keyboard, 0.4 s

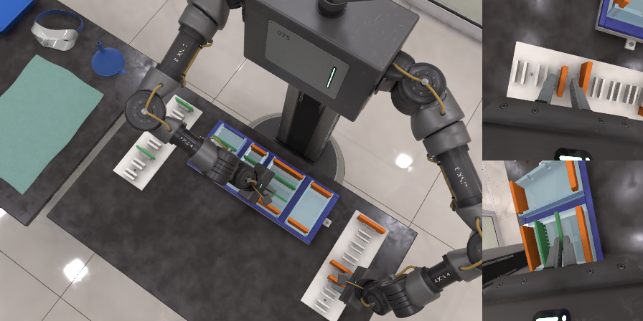R 105 1397 377, 51 86 -3, -54 29 -79, 5. L 302 1420 109, -36 90 25, 56 0 83, 30. Base. Camera 1454, 1 95 32, 100 -1 0

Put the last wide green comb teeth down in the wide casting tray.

R> d7 f9 w7 k11 j8 x5 L> f1
